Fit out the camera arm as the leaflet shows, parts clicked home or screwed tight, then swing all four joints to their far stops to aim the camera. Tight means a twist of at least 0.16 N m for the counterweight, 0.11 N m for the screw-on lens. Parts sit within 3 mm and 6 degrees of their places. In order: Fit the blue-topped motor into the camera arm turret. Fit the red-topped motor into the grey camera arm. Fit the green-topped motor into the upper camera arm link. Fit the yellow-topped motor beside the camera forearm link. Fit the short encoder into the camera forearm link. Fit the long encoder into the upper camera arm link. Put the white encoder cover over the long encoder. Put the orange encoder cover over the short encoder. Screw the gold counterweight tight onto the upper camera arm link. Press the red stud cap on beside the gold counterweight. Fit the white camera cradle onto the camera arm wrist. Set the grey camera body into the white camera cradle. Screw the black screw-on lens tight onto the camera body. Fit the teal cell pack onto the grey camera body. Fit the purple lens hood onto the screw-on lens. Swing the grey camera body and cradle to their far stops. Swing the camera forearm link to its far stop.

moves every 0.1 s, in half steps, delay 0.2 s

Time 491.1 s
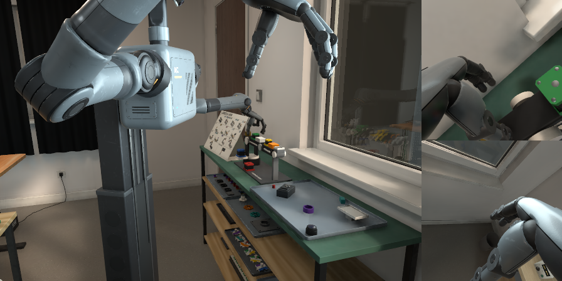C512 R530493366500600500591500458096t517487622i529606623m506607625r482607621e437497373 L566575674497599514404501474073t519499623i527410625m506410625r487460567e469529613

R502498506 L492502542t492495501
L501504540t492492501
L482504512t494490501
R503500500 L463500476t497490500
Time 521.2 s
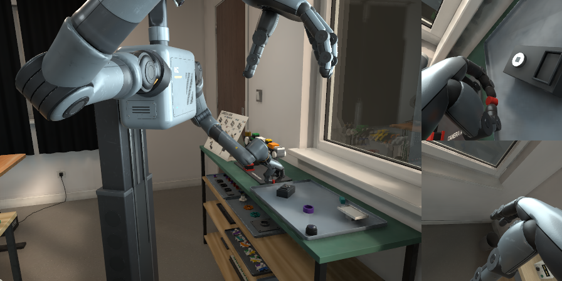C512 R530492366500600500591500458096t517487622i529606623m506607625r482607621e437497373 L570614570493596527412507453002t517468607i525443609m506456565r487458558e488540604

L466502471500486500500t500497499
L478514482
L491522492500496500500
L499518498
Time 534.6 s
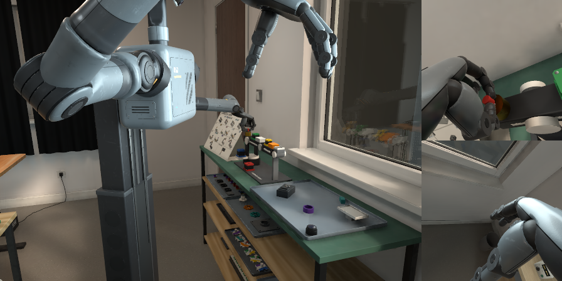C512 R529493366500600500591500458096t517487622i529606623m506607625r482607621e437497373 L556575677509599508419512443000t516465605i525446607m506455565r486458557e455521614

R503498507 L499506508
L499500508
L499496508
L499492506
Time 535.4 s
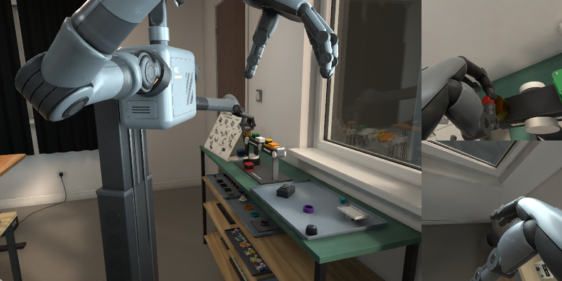C512 R530493366500600500591500458096t517487622i529606623m506607625r482607621e437497373 L556574677509599508419512443000t515465606i525447608m506455563r486458556e455521614

hold
L499496506
hold
L499496506
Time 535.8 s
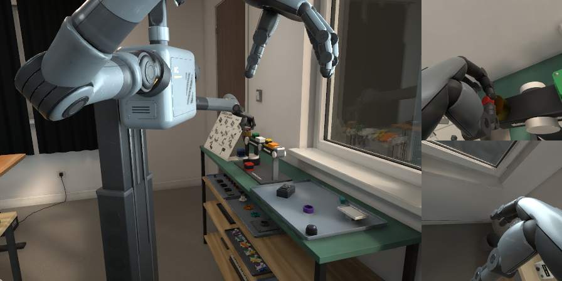C512 R530492366500600500591500458096t517487622i529606623m506607625r482607621e437497373 L556574677509599508419512443000t516465606i524447608m506455563r486458556e454521614

R498500501 L501496504
hold
hold
L499484506
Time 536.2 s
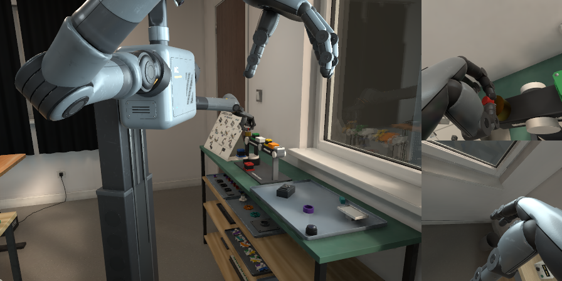C512 R530493366500600500591500458096t517487622i529606623m506607625r482607621e437497373 L556574677509599507419512443000t516466606i524447608m506455563r486458556e454521614

L499472506
L500478503t504484492i499513491
Lt503486494i499513492
Lt503486493
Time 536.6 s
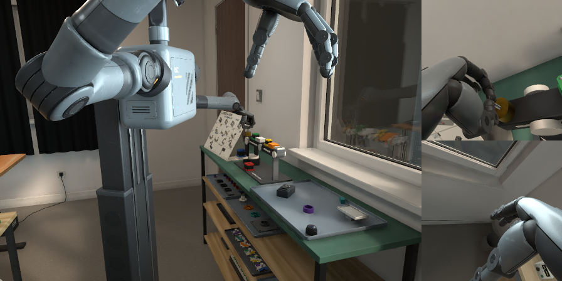C512 R530492366500600500591500458096t517487622i529606623m506607625r482607621e437497373 L556571678509599508419512443000t517460604i524451606m506455563r486458556e454519614

Lt503486493i499514491
L502496499t504486492
L502476499t504492496i500506495m500500503r500500502
L501454494500504500500t503504501i501492500m500500506r500502506
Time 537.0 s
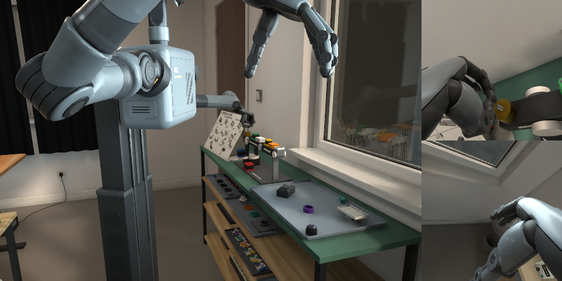C512 R530492366500600500591500458096t517487622i529606623m506607625r482607621e437497373 L556570678509599507419512443000t515459605i524452607m506455563r486458556e454519615

L498442478500516500500t501514502i502482502m500501510r500501507
L499442460498528501500t501516503i502482503r500500507e482486499
L498454443498538501500i501487502m500500506r500501505e484502492
L499470432498548504500t500505501r500501504e484514487
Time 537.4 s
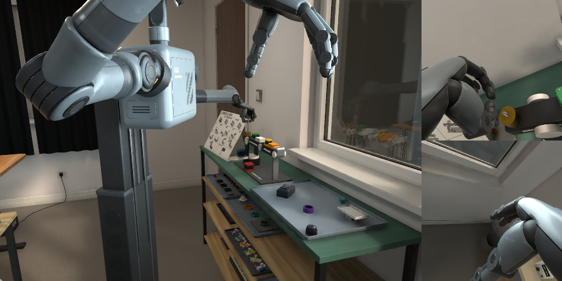C512 R530492367500600500591500458096t517487622i529606623m506607625r482607621e437497373 L556560675509599507415512449000t517466606i525441608m506456571r487459562e452515615

L500478426498554504500t500501500i500499500r500501502e492508493
L500480423497556502500i500501500e495512494
L500478423497556502500e502518493
L499478422498556504500e506510498
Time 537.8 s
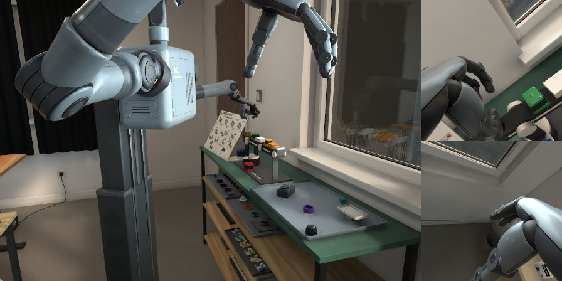C512 R530492366500600500591500458096t517487622i529606623m506607625r482607621e437497373 L555553660509599503402510482013t517474608i526433609m506456575r487460567e449517614

L499478422498554504500
L500478423500554503500
L500480423500556503500
L502480422498556504500
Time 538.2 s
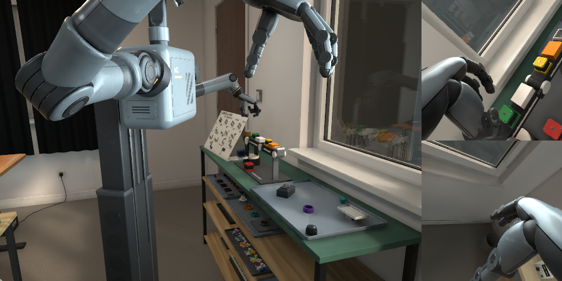C512 R530492366500600500591500458096t517487622i529606623m506607625r482607621e437497373 L555548643508600500403508522013t517474608i526434609m506456575r487460567e449518613

L500478420498556504500
L500478420500554503500
L499478422500554503500
L499478422500556503500
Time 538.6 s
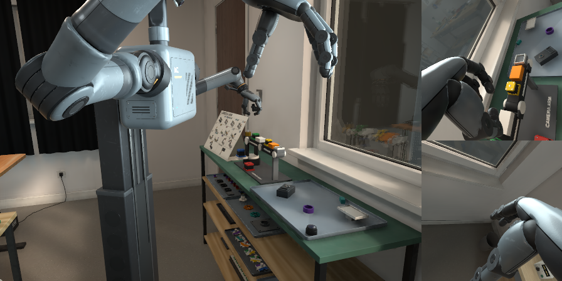C512 R530492366500600500591500458096t517487622i529606623m506607625r482607621e437497373 L555544626506600498420506559013t517474608i526434609m506456575r487460567e453517615

L500478420500556503500e537482517
L502480422500556503500
L502480422500554503500
L500478423500554503500e543468519
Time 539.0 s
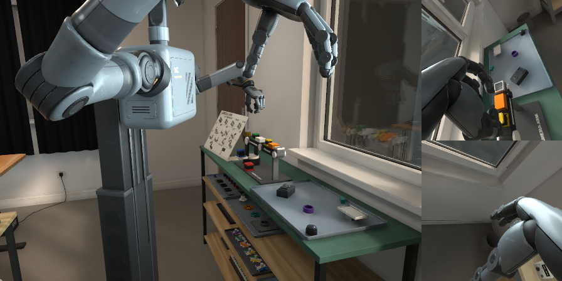C512 R530492366500600500591500458096t517487622i529606623m506607625r482607621e437497373 L555539609504600497450504586013t517474608i526434609m506456575r487460567e459515618

L499478422501554502500e548464518
L499478422501554502500e552470514
L499478422501554502500e562476510
L502478422501554502500e562466510
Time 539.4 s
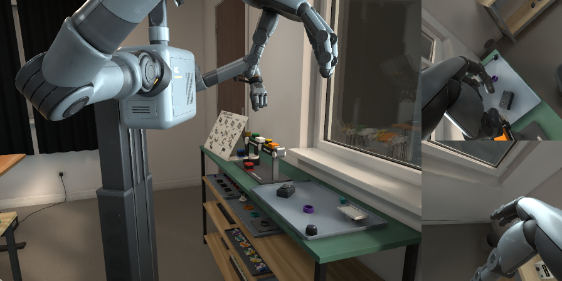C512 R530492366500600500591500458096t517487622i529606623m506607625r482607621e437497373 L554534593501600498488502599013t517474608i526434609m506456575r487460567e468509622

R500500500 L502480422501554502500
L499480422500554500500
L499478422500554500500
L498480427500550500500
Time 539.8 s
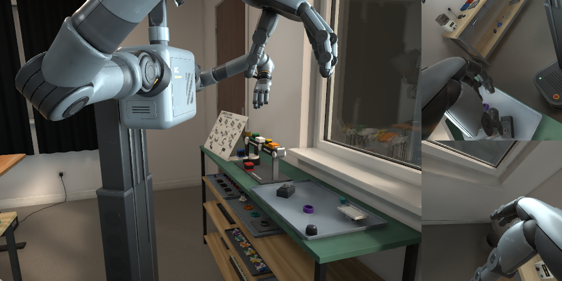C512 R530492366500600500591500458096t517487622i529606623m506607625r482607621e437497373 L554530576500600499529501596013t517474608i526434609m506456575r487460567e481502624

L499484444500540500500
L500488462500528500500e537452491
L499494480500514500500e521468494
hold
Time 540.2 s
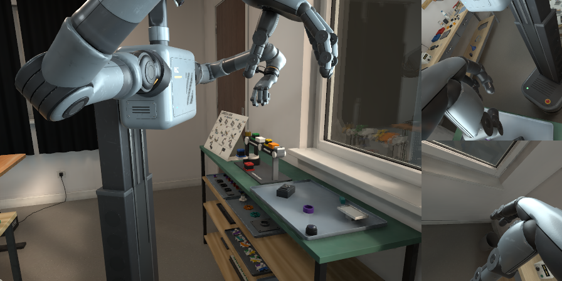C512 R530493366500600500591500458096t517487622i529606623m506607625r482607621e437497373 L554525562500600501559499580013t517474608i526434609m506456575r487460567e496491622

hold
hold
B500500501
B500500504
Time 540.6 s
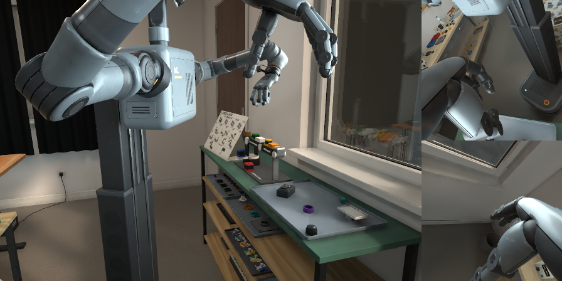C512 R530492366500600500591500458096t517487622i529606623m506607625r482607621e437497373 L554525560500600501562499578013t517474608i526434609m506456575r487460567e498487621

B500500510
B500500519
B500500527
L500500503 B500500534
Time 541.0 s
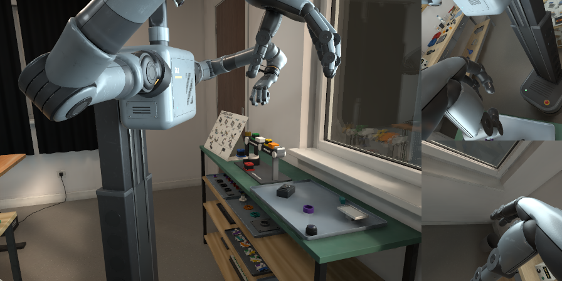C512 R532493368500600500591500459096t517487622i529606623m506607625r482607621e439497372 L553525562500600501561499579013t517474608i526434609m506456575r487460567e497487622

R502500503 L500500503 B500500540
B500500546
L498500501 B500500552
R501498502 B500500557
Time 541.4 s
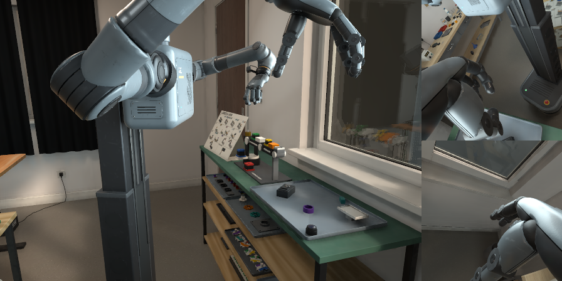C512 R546493378500600500595500469096t517487622i529606623m506607625r482607621e451497372 L546525573500600501552499585013t517474608i526434609m506456575r487460567e485487626

B500500563
B500500568
B500500573
B500500577
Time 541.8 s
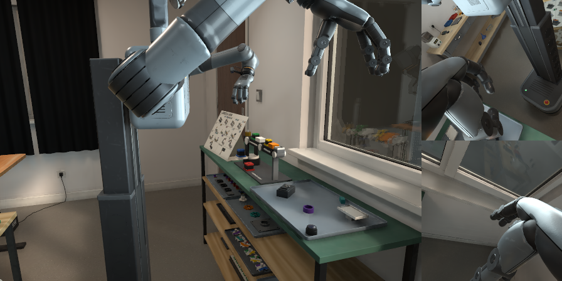C512 R566492397500600500599500486096t517487622i529606623m506607625r482607621e473497374 L532525589500600501536499593013t517474608i526434609m506456575r487460567e464487631

L498500501 B500500580
R498500501 B500500582
B500500584
B500500586
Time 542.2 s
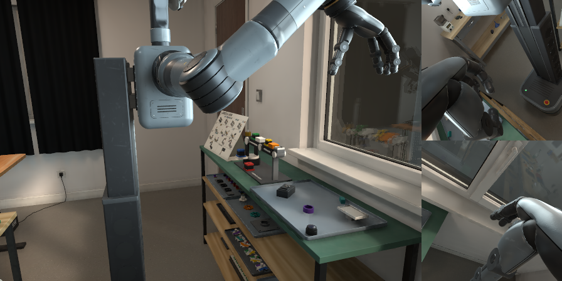C512 R587492427500600500600500509096t517487622i529606623m506607625r482607621e501497383 L510525606500600501514499599013t517474608i526434609m506456575r487460567e434487631

B500500587
B500500586
B500500585
B500500584
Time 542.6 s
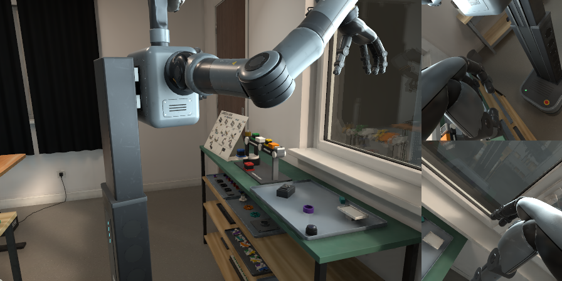C512 R602493464500600500594500534096t517487622i529606623m506607625r482607621e529497400 L482525618500600500489500599013t517474608i526434609m506456575r487460567e403488623

B499500582
B499500579
B500500575
B500500572
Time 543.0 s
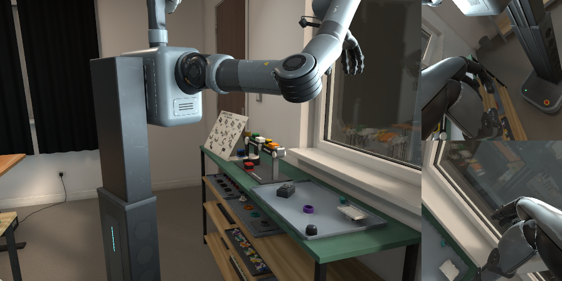C512 R606493503500600500583500556096t517487622i529606623m506607625r482607621e552497423 L452525623500600500465500594013t517474608i526434609m506456575r487460567e374488608

B500500567
R502500499 B500500562
B500500556
L502498499 B500500550
